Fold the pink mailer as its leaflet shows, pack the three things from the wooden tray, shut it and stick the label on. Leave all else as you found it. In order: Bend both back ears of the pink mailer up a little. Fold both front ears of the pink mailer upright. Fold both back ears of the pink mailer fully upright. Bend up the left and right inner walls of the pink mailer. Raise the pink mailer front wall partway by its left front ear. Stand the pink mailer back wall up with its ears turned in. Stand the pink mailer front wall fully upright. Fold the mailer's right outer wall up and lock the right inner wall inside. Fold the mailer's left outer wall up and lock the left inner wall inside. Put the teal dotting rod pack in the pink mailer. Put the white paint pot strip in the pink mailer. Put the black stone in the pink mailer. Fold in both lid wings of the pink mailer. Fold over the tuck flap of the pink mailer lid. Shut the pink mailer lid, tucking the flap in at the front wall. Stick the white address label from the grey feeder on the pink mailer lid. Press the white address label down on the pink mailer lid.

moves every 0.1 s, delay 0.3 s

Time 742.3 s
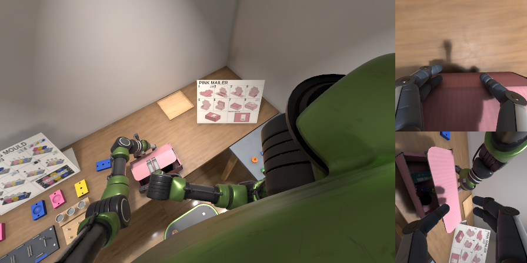C560 R450687313460560570471420552043t500470646i512529647m488529646e551655272 L423737351493599516591500541070t500544646i512457646m488458647e433644260

Lm500499501
R502499498500500500500
hold
hold
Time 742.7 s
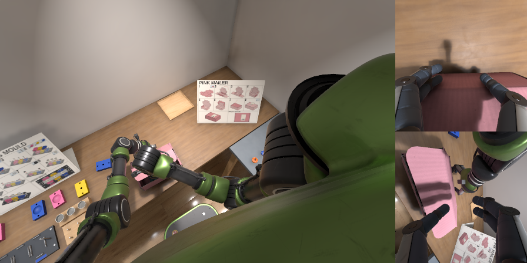C560 R446685322467574558463433565043t500470646i512529647m488529646e537655274 L424737350494599516591499541070t500544645i512457646m488457646e434644259

R501512499498500499500 Lt500500501
R503524497496499498500
R505534496495499497500
R505535495494499497500
